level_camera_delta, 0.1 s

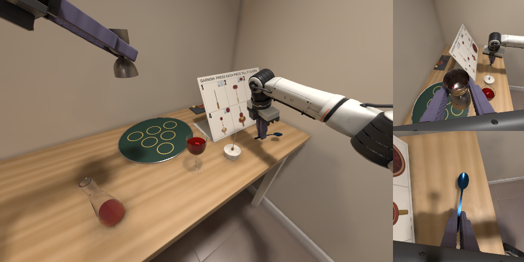R 295 367 463, 33 94 9, 26 0 -96, 7. L -159 32 334, 52 58 62, 77 0 -64, 44. Base. Head 3 36. Camera 418, 0 59 80, 100 0 0

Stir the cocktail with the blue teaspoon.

R471458487498503515494 L500500500500500500490 B500500500
